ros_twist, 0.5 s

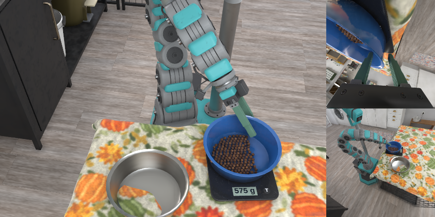R 308 243 808, 39 60 -70, -92 20 -34, 42. Camera 977 103 1587, -66 -11 -74, -16 99 0

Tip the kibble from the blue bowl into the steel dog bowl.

twist: {linear: {x: 0.001, y: 0.000, z: 0.000}, angular: {x: -0.01, y: 0.00, z: 0.00}}
gripper: {position: 0.000}
